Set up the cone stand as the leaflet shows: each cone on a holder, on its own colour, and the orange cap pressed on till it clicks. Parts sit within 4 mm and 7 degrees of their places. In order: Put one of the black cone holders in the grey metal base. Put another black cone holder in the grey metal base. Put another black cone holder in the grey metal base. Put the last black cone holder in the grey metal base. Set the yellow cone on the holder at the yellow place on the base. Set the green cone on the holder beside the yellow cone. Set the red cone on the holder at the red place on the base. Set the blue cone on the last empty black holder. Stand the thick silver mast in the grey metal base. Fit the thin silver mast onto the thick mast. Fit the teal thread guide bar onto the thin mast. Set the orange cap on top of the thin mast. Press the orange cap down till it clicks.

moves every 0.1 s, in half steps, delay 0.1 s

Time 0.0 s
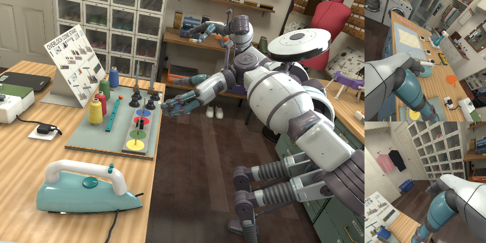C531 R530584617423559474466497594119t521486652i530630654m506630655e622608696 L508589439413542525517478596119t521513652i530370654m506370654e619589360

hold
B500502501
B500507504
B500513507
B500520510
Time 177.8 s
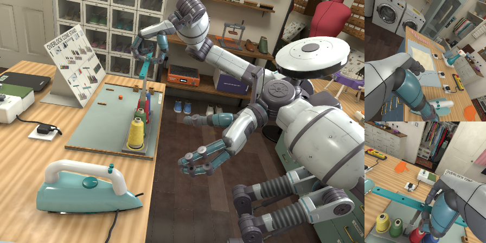C531 R480585487494598480400495505012t524535633i526578635m509556578e537591593 L520589378410542512502478598119t521514652i530370654m506370654e641589317

R500496500i500503500m500499507
R500482500t500497500i499506500m500500507
R500466500t500492501i499508500m500500507
R501452498t500492501i499507500m500500506e501468487
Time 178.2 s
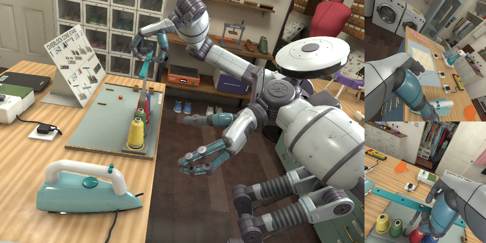C531 R480583487494598480400495505016t524533633i525584635m509555586e537590592 L520589378410542512502478598119t521514652i530370654m506370654e641589317

R500448500t500495500m500499505e503464488
R502458501i500502500
R500476500
R498488499m500500501
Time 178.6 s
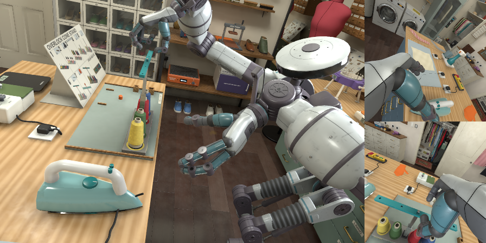C531 R481573487494598480400495505025t524526633i525589635m509554592e537584590 L520589378410542512502478598119t521514652i530370654m506370654e641589317

hold
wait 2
Rt500499501i500502502m500500501
Rt501494510i500510512m499501514
R500500500t501480518i502524518m498513538
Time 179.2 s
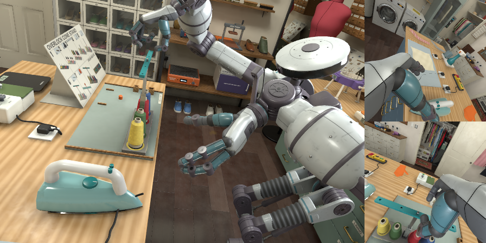C531 R480573486494598480400495505026t524526633i525590636m509554593e537583589 L520589378410542512502478598119t521514652i530370654m506370654e641589317

Rt501468517i504533514m499548555
Rt498468508i508526505m501571544
Rt497480501i507513500m502552521
Rt497492499i505505500m502528502
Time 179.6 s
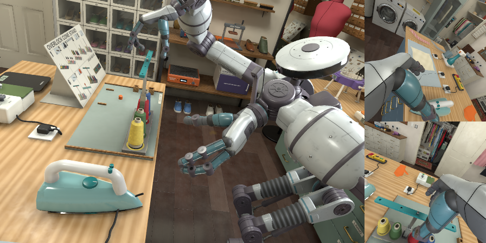C531 R480573486494598480400495505096t525495653i529625654m507598651e537583589 L520589378410542512502478598119t521514652i530370654m506370654e641589317

Rt498497499m501513499
Rm500509500
hold
R498506510501498498500t500503501i500497500m500492500
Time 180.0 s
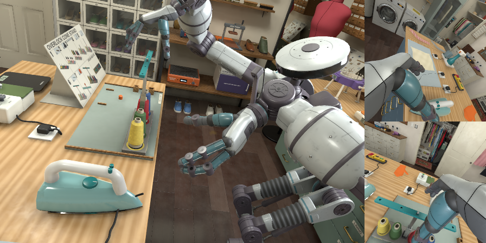C531 R480573486494598480400495505119t521486652i534629654m509629654e537583589 L520589378410542512502478598119t521514652i530370654m506370654e641589317

R495516526503496499500t500507501i500494500m500488500
R491530551504494500500t500510501i500492500m500488500
R485542572504494500500t500510500i500492499m500490500
R481550586507492499500t500510500i500492499m500490500e529536568
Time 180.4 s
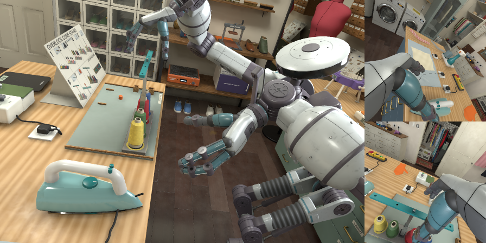C531 R479576492495598481400495503106t522493653i534621655m509619654e538586594 L520590378410542512502478598119t521514652i530370654m506370654e641589317

R480552590508490497500t500510500i500491500m500490500e532536567
R476552588507490499500t500511500i500490500m500490500e534538566
R470556587507492499500t500511500i500489500m500489500e533538559
R462556584509492500500t500511500i500489500m500489500
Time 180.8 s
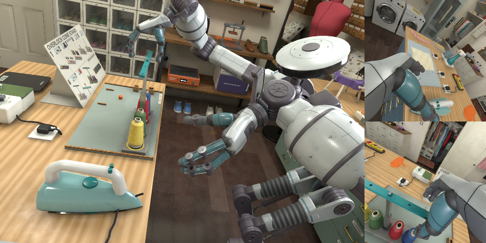C531 R475587510497599486400496496082t522506653i533609655m509607654e545595608 L520590378410542512502478598119t521514652i530370654m506370654e641589317

R456556579510490498500t500511500i500489500m500489500
R447556575510490498500t500511500i500489500m500489500
R440554570507490499500t500510500i500489500m500489500
R438556566509492500500t500509500i500489500m500495500
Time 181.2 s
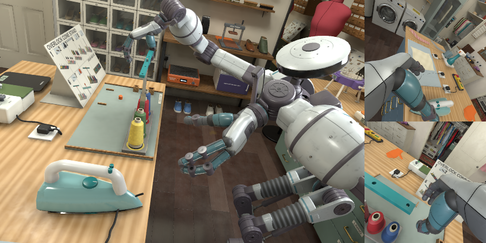C531 R467598528499600493401498489054t521519653i533595655m509592654e551602617 L520589378410542512502478598119t521514652i530370654m506370654e641589317

R436558565509492500500t500509500i500495500m500495500e512520516
R442566557506492501500t500508500i500495500m500497500
R451578546506494501500t500501500i500498500
R466590531504496502500
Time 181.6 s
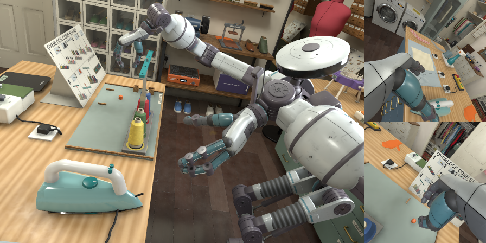C531 R454611542500600498402500482034t521530653i533586655m509585654e553607620 L520589378410542512502478598119t521514652i530370654m506370654e641589317

R482600516t500501500i500499500
R492594508t500505499i500497499m500498499e515540515
R499580502t500501500i500499500m500499500e514530513
R500560500t500501500e509520509
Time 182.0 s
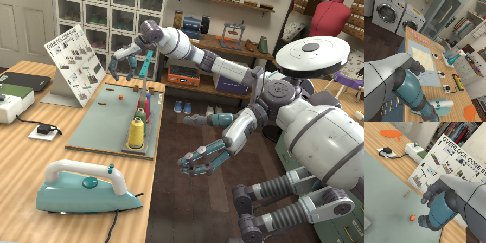C531 R449631546500600500402500480031t521532653i533583654m509583654e555617622 L520589378410542512502478598119t521514652i530370654m506370654e641589317

R501542498t500505499i500497499m500498499
R501524498t500501500i500501500m500501500
R500510500i500501500
hold
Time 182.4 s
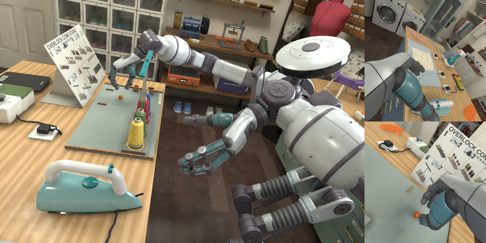C531 R449641546500600500402499481026t522535652i533581654m509582654e557620624 L520589378410542512502478598119t521514652i530370654m506370654e641589317

hold
hold
R500518500
R500536500
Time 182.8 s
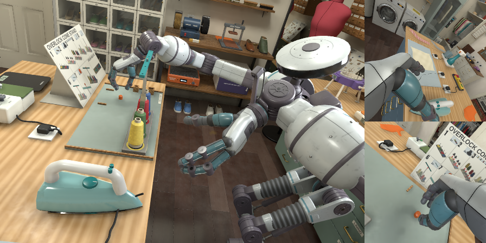C531 R449641546499600500402499481029t521534653i533583654m509584654e557621624 L520589378410542512502478598119t521514652i530370654m506370654e641588317

R500548500
R500548500t500500501i500499500m500499500
R500538500t500504500i500496500m500496500
R500528500
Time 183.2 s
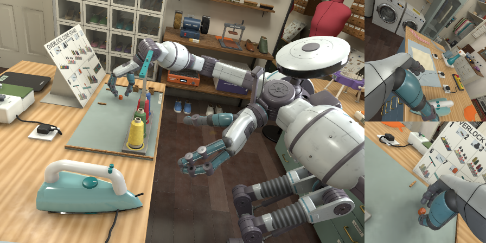C531 R449651546500600500402500481029t521533653i533582654m509583654e558625625 L520589378410542512502478598119t521514652i530370654m506370654e641588317

R500512500t500505500i500496500m500496500
Rt500504500i500496500m500496500
R500500500t500503500i500496500m500496500
Rt500504500i500496500m500496500
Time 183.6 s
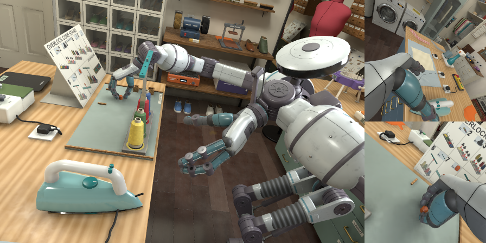C531 R449653546499600500402499481018t521539653i534577654m509578654e559626625 L520589378410542512502478598119t521514652i530370654m506370654e641588317

Rt500504500i500496500m500496500
Rt500504500i500496500m500496500
Rt500501500i500499500m501500500
Rt500505498i500499499m500499499
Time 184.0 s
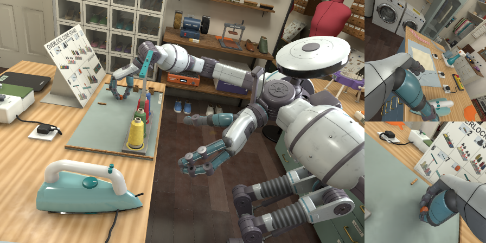C531 R449653546499600500402499481012t521541654i534574655m509574655e559626625 L520589378410542512502478598119t521514652i530370654m506370654e641588317

R500498500t501509497i499497498m500497498
R500480500t501512496i499495498m499495497
R500454500t501510497
R500426500m500495498e486462492
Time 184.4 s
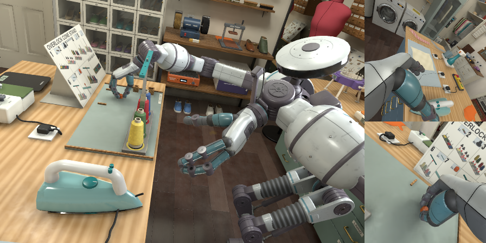C531 R449650546500600499402499481010t522543653i534574654m509574654e559626625 L520589378410542512502478598119t521514652i530370654m506370654e641588317

R501406498i499494499e486452492
R502394495
R506394487
R513398475
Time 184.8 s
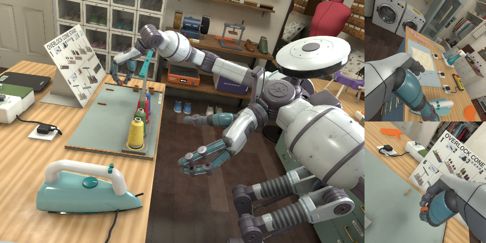C531 R449631546499600499402499481010t522543653i534574655m509574654e556618623 L520589378410542511502478598119t521514652i530370654m506370654e641588317

R518402464e476450474
R525408450e474448469
R531412441e472450464
R533418436e473454462
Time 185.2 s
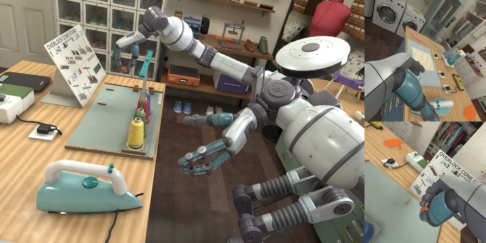C531 R453610537499600499402499481010t522543653i534574655m509574654e551608618 L520589378410542511502478598119t521514652i530370654m506370654e641588317

R535420437e474454460
R534422434501500498500e474452455
R535424430e474450451
R536428429e477450453
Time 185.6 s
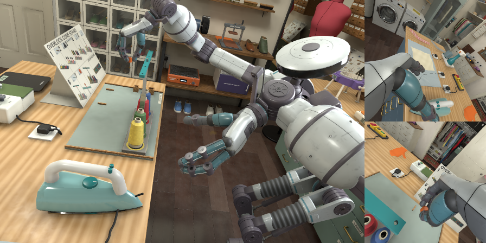C531 R460593523500600500402500481010t522543653i534574655m509574654e546598610 L520589378410542511502478598119t521514652i530370654m506370654e641588317

R540430426
R541434424
R542438420
R544444417
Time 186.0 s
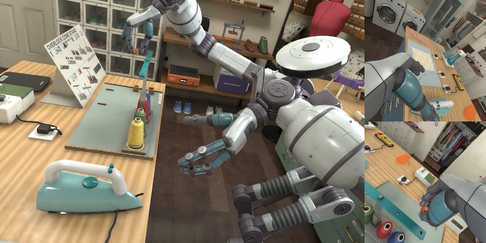C531 R469579507500600500402500481010t522543653i534574655m509574654e541588599 L520589378410542511502478598119t521514652i530370654m506370654e641588317

R545448415e486454443
R544450417e488452440
R541456422e489456440
R531488440
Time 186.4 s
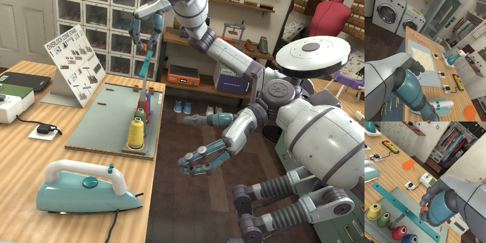C531 R478568490500600500402500481010t522543653i534574655m509574654e537578586 L520589378410542511502478598119t521514652i530370654m506370654e641588317

R519520462
R507534485
R501528498
R500516500
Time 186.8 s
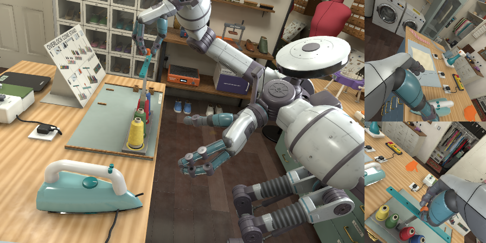C531 R481571482500600500402500481010t522543653i534574655m509574654e535577581 L520590378410542512502478598119t521514652i530370654m506370654e641588317

hold
hold
hold
R499500502
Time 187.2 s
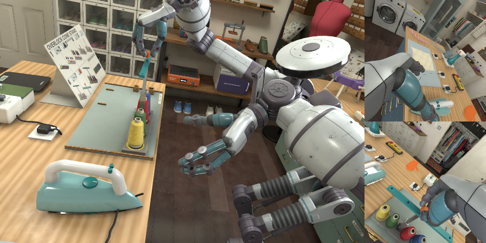C531 R481572482500600500402500481010t522543653i534574655m509574654e535578581 L520589378410542512502478598119t521514652i530370654m506370654e641588317

R501504503497500501500
R501508503496500500500
R501508503
R502506501
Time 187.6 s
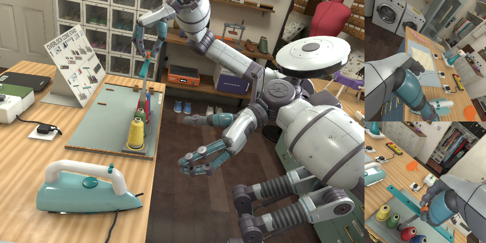C531 R481573483500600498402499481010t522543653i534574655m509574654e535580582 L520589378410542512502478598119t521514652i530370654m506370654e641589317

R501506498
R501506498
R500506500
R500504500
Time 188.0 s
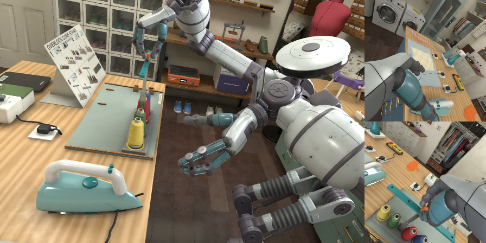C531 R482574482500600498402500481010t522543653i534574655m509574654e535580583 L520589378410542512502478598119t521514652i530370654m506370654e641588317

R500506500
R500508500
R500508500
R500508500
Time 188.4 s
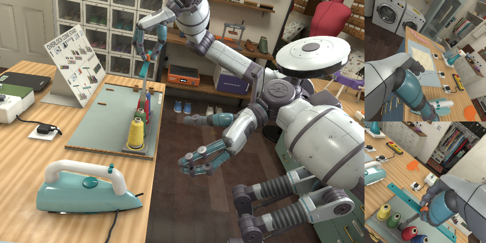C531 R482576483500600498402500481010t522543653i534574655m509574654e535581583 L520589378410542512502478598119t521514652i530370654m506370654e641588317

hold
hold
hold
hold
hold
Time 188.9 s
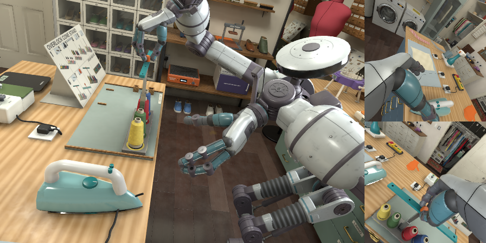C531 R482576483500600498402500481010t522543653i534573655m509574654e535582583 L520589378410542512502478598119t521514652i530370654m506370654e641588317

Rt500504499i499497499m500498500
Rt500499500i500499500m500499500
Ri500501500m500501500
hold
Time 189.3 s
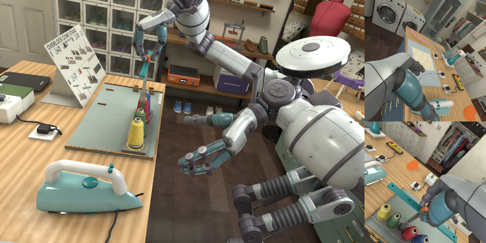C531 R482576483500600498402500481012t522541653i534574655m509574654e535582583 L520589378410542512502478598119t521514652i530370654m506370654e641588317

Rt500500499i500502500m500502500
Rt500499500i500502500m500502500
Rt500497500i500503500m500503500
hold
Ri500503500
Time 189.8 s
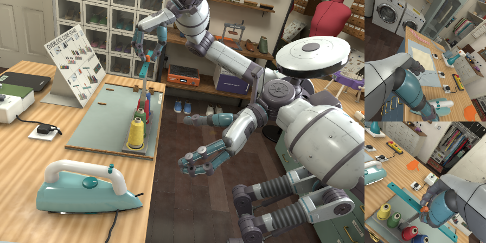C531 R482577482500600498402500481017t521539653i534577655m509578654e535582583 L520589378410542512502478598119t521514652i530370654m506370654e641588317

Ri500501500
R500494500
R499484502t500499501
R501480503t500502501i500496500m500497501
Rt500504501i500494500m500496501
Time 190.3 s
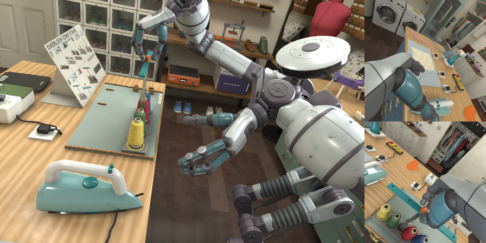C531 R482575483500600498402500481020t521538653i534579655m509578654e535581583 L520589378410542512502478598119t521514652i530370654m506370654e641588317

Rt500506500i500494500m500495500
Rt500506500i500494500m500494500
Rt500506500i500494500m500494500
Rt500506500i500494500m500495500
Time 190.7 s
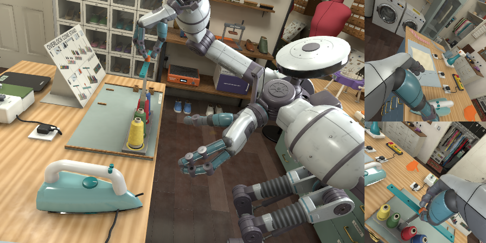C531 R482574483500600498402500481008t521543654i534572655m509573655e535580583 L520589378410542512502478598119t521514652i530370654m506370654e641588317

Rt500501499i499494499m500494499
Rt500509497m500496498
R498506499i499497498
R498510499i499497499m499496498
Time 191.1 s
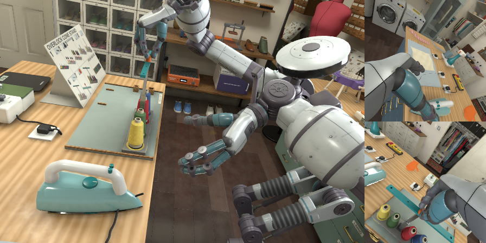C531 R482574483500600498402500481004t521544654i534567655m509569655e535580583 L520589378410542512502478598119t521514652i530370654m506370654e641588317

R496516500m499495498
R496522500
R494528499500500500500e501512512
R494534499
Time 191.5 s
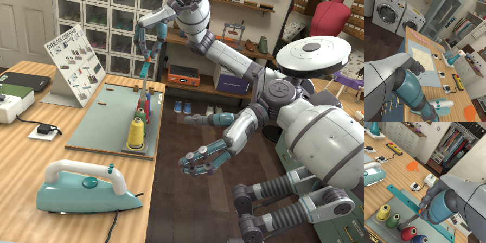C531 R482574483499600498402499481003t521545654i534567655m509570655e535581583 L520589378410542512502478598119t521514652i530370654m506370654e641588317

R493536501
hold
hold
hold
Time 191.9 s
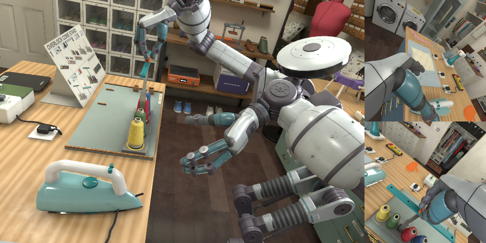C531 R482575483498600497402498481003t521545654i534567655m509570655e535581584 L520589378410542512502478598119t521514652i530370654m506370654e641589317

R496518500t501505499i500498499m500498499
R498504499t501500500i500499500m500499500
R498502499t500499500i500501500m500501500
R500502500t500499500
Rt500499500i500502500m500502500
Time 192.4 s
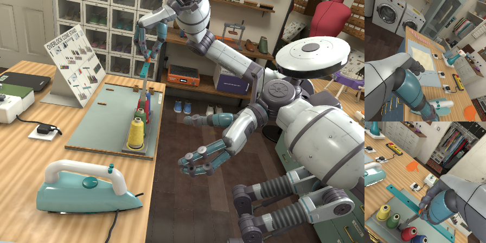C531 R482574483499600497402499481005t521544654i534567655m509570655e535581583 L520590378410542512502478598119t521514652i530370654m506370654e641589317

Rt500498500m500502500
Rt500494500i500506500m500506500
Rt500492499i500514500m500510499
Rt500492499i499517499m500513499
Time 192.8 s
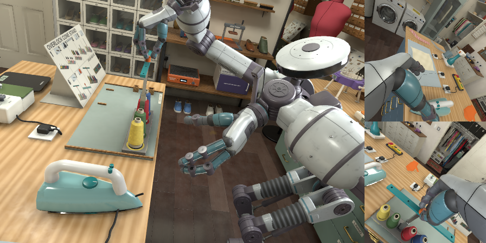C531 R482574483499600498402499481010t521541654i534570655m509573655e535581583 L520589378410542512502478598119t521514652i530370654m506370654e641589317

Rt501496500i499514499m500511500
Ri500503499m500502500
R500496500t500497500i500499500m500499500
R501478503t500494500i500501501m500502500
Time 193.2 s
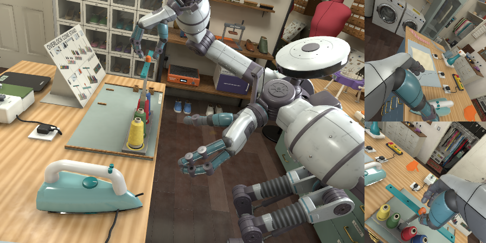C531 R482574483500600498402499481031t521534653i533586654m509586654e535581583 L520589378410542512502478598119t521514652i530370654m506370654e641589317

R505456509t500491500i500506501m500507501
R517442532500500504500t500490500i500509500m500510500
R530442560500500511500t500489500i500511500m500510500e537460558
R541464589499500517500t500489500i500511500m500511500e557466598
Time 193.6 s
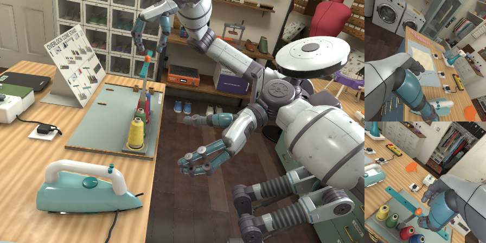C531 R483567485499600498402498480044t521526653i533590655m509591655e537577584 L519590378410542512502478598119t521514652i530370654m506370654e641588317

R548488603498500519500t500488500i500511500m500511500e561498615
R549506607500500520500t500488500i500511500m500511500e556528610
R548510604500500520500t500488500i500511500m500511500e560534606
R547512600500500520500t500489500i500511500m500511500e569534605
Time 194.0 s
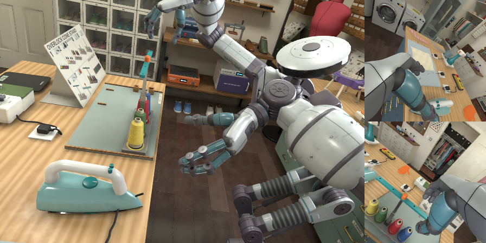C531 R492562505485599498403484481072t521512653i533605655m509605655e549575606 L520589378410542512503478598119t521514652i530370654m506370654e641589317

R549508596500500520500t500489500i500511500m500511500
R544506588502500516500t500489500i500511500m500511500
R535508573501500512500t500489500m500511500
R522506549500500509500t501490499i500509500m500511500
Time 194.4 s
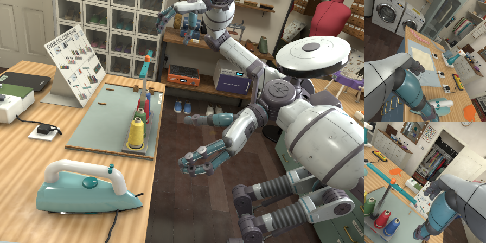C531 R502564525470595498407470480102t521497653i533619655m509619655e564583626 L520589378410542512503478598119t521514652i530370654m506370654e641589317

R513504530t501493499i500507499
R507502514
R503500503500500500500i500502500
hold
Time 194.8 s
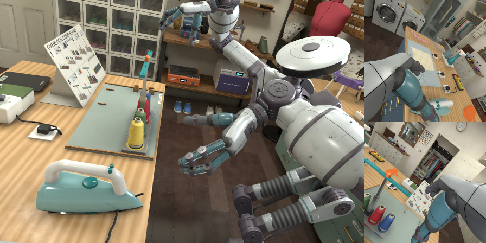C531 R505565533466594498408466480119t522487652i534629654m509629655e570587633 L520589378410542512502478598119t521514652i530370654m506370654e641589317

Rm500501500
hold
hold
hold
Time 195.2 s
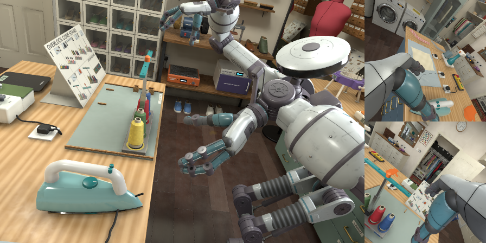C531 R506565533466594498408466480119t522487652i533628654m509630655e570587633 L520589378410542512502478598119t521514652i530370654m506370654e641588317

hold
hold
hold
hold
